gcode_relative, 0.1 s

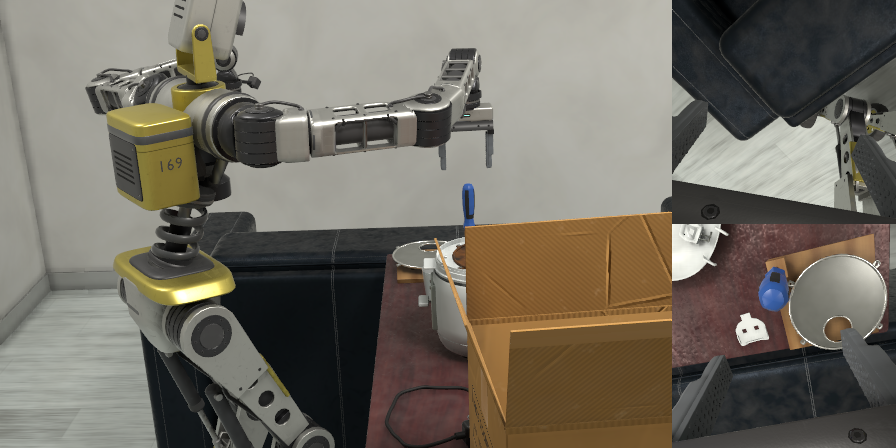R 555 -159 245, 0 0 -100, -81 58 0, 83. L 288 391 241, 0 0 -100, 0 -100 0, 110. Base. Camera -701 -1684 817, 49 81 -33, 84 -54 -7

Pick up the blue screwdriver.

T1 G91 G1 X-5.7 Y-8.1 Z-16.1 A-0.3 B0.3 C0.0 S57.7
